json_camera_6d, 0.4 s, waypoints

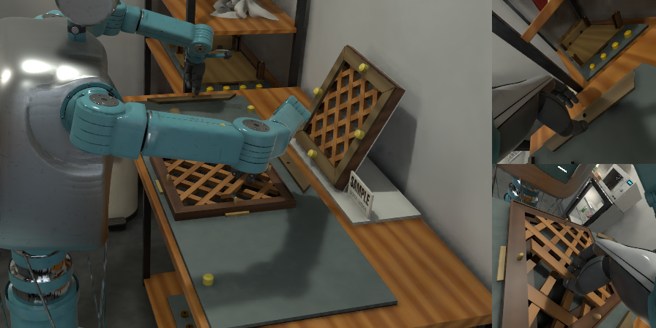R -5 31 1835, -7 87 48, -89 -28 37, 11, tips 15 32 124, 21 59 125, 4 59 125. L -161 -242 2302, -8 87 48, 31 48 -82, 41, tips 15 -19 124, 21 -75 125, 4 -75 125. Base. Camera 965, 8 -87 -48
{"right": {"position": [-0.005, 0.031, 1.835], "rotation": [-0.459, 0.402, -0.792, -0.885, -0.279, 0.372], "gripper": 0.011, "thumb": [0.015, 0.032, 0.124], "index": [0.021, 0.059, 0.125], "middle": [0.004, 0.059, 0.125]}, "left": {"position": [-0.161, -0.242, 2.302], "rotation": [0.949, -0.084, 0.304, 0.306, 0.479, -0.823], "gripper": 0.041, "thumb": [0.015, -0.019, 0.124], "index": [0.021, -0.075, 0.125], "middle": [0.004, -0.075, 0.125]}, "base": [0.000, 0.000, 0.000]}

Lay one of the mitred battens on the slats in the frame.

{"right": {"position": [-0.006, 0.034, 1.837], "rotation": [-0.459, 0.402, -0.792, -0.885, -0.279, 0.372], "gripper": 0.000, "thumb": [0.016, 0.044, 0.120], "index": [0.021, 0.050, 0.122], "middle": [0.004, 0.055, 0.124]}, "left": {"position": [-0.162, -0.231, 2.308], "rotation": [0.954, -0.082, 0.290, 0.292, 0.485, -0.825], "gripper": 0.041, "thumb": [0.015, -0.019, 0.124], "index": [0.021, -0.075, 0.125], "middle": [0.005, -0.075, 0.125]}, "base": [0.000, 0.000, 0.000]}
